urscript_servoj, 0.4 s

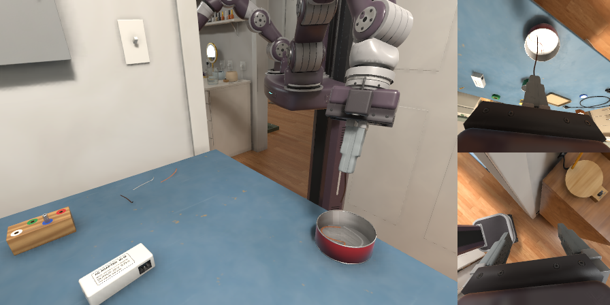R joints -3 39 -1 97 35 46 72, 513 -73 941, 6 42 -91, 100 -8 2, 94. L joints 86 32 16 82 26 33 -54, 152 716 947, 26 31 -91, -78 62 -1, 0. Torso joints 661. Base. Camera 355 1081 1148, -2 -91 -41, -100 5 -5
servoj([-0.0467, 0.6775, -0.0107, 1.6941, 0.6175, 0.7996, 1.2513]) # right
rq_move(0) # right
servoj([1.4985, 0.5668, 0.2739, 1.4227, 0.4538, 0.5786, -0.9407]) # left
rq_move(255) # left
set_torso([0.661])
set_base([0.000, 0.000, 0.0000])

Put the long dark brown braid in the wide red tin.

servoj([1.5048, 0.5838, 0.2628, 1.4104, 0.4188, 0.5526, -0.8498]) # left
rq_move(253) # left
